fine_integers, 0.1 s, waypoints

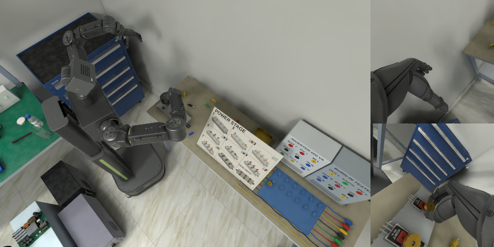R 431 -31 70, 1 -2 -100, -25 97 -2, 19, tips 12 24 104, 18 56 105, 3 55 105, -11 51 103, -23 53 92. L 448 331 312, 0 0 -100, -100 0 0, 81, tips 13 10 103, 18 -89 104, 3 -90 105, -11 -90 102, -24 -88 86. Base. Camera 183 -784 1211, 21 42 -88, 83 -55 -7
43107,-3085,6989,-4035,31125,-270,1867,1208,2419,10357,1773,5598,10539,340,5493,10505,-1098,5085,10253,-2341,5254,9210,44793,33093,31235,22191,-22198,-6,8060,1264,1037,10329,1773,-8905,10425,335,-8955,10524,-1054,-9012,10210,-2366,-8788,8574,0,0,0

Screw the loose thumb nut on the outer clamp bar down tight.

42885,-2996,7001,7098,30629,-242,366,1456,4045,9896,1674,4410,10241,336,4954,10307,-1098,5063,10253,-2334,5278,9206,44852,33144,31206,22201,-22205,-5,8060,1264,1037,10329,1773,-8905,10425,335,-8955,10524,-1054,-9012,10210,-2366,-8788,8574,-1,34,0
